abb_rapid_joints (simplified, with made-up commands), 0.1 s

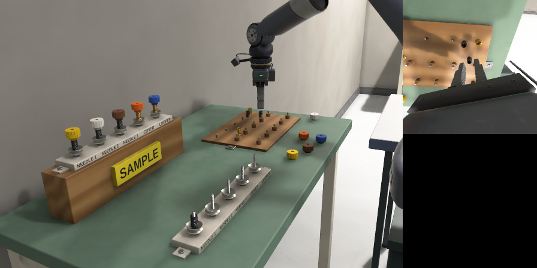R joints 21 58 59 0 63 -42, 600 -211 54, 0 0 -100, 35 -94 0, 22. Torso joints 529. Base. Camera 123 930 410, 50 -80 -35, -86 -51 -5
MoveAbsJ [21.4,57.5,59.1,0.1,63.3,-42.1], v10, fine, tool0;
g_MoveTo 22.2;
Set_torso [529.2];
Set_base [0.0,0.0,0.0];

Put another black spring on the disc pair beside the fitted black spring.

MoveAbsJ [21.4,58.3,59.2,0.1,62.4,-42.0], v40, fine, tool0;
Set_base [-0.1,0.0,0.0];
